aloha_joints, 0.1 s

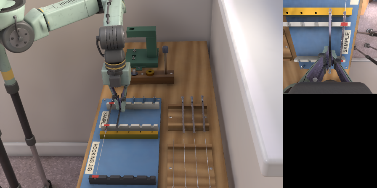R joints -36 94 84 126 -96 -92 6, 569 -179 46, 0 0 -100, -99 11 0, 4. Torso joints 588. Camera 645 -1151 785, 0 81 -59, 100 -4 -6
[-0.623, 1.640, 1.471, 2.199, -1.683, -1.609, 0.103, 0.03, 0.588]

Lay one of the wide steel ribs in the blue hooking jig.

[-0.624, 1.634, 1.479, 2.202, -1.677, -1.606, 0.101, 0.00, 0.588]
